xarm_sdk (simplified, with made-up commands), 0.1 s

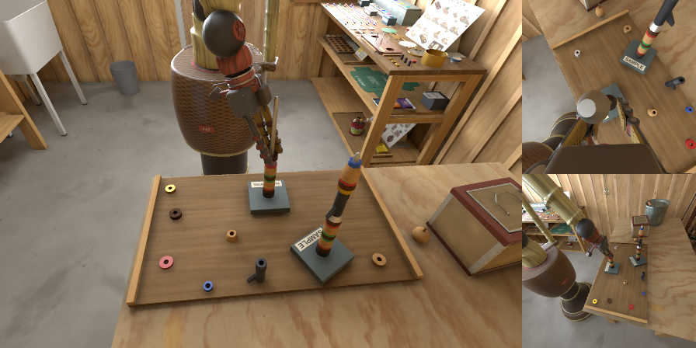R 487 275 189, 6 38 -92, 99 -17 -1, 31. Camera 1019 332 622, -72 -10 -69, -18 98 4
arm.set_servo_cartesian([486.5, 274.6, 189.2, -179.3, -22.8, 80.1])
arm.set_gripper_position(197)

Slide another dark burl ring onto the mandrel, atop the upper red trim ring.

arm.set_servo_cartesian([486.6, 274.8, 175.5, -179.7, -22.9, 80.0])
arm.set_gripper_position(165)
